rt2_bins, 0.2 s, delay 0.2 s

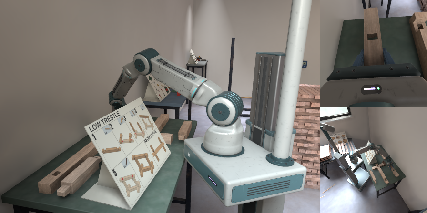R 328 -664 69, -35 -65 -68, -88 47 0, 50. Base. Camera 541 771 526, -27 -92 -27, -96 29 0

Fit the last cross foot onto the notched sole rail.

0 116 107 153 125 127 168 164 128 128 128
